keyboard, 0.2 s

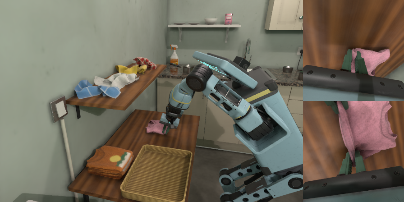R 117 668 1273, -38 92 -12, -89 -32 32, 11. L 80 671 1161, -24 93 28, -94 -30 18, 10. Base. Camera 1491, 0 37 93, 100 1 0

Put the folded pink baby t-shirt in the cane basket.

R> a1 j2 x1 L> a1 x1
